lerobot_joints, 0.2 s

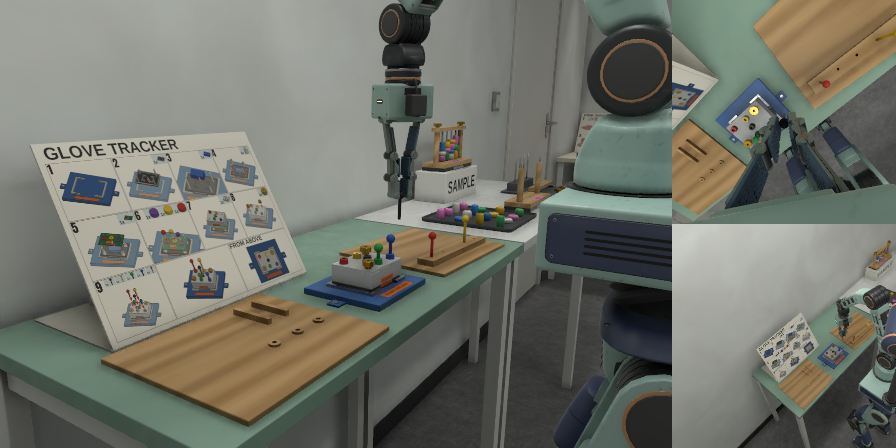R joints 3 17 -13 122 5 40 8, 410 -102 993, 0 -1 -100, -46 -89 1, 14. Torso joints 407. Base. Camera -53 812 1147, 54 -82 -22, -83 -55 1
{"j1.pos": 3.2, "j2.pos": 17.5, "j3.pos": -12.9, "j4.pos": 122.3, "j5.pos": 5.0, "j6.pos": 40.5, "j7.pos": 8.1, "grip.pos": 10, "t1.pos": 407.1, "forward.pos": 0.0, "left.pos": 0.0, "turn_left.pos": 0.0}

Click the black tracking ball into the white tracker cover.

{"j1.pos": -3.0, "j2.pos": 17.4, "j3.pos": -10.9, "j4.pos": 122.5, "j5.pos": 4.6, "j6.pos": 40.4, "j7.pos": 16.0, "grip.pos": 5, "t1.pos": 407.1, "forward.pos": 0.0, "left.pos": -0.1, "turn_left.pos": 0.0}
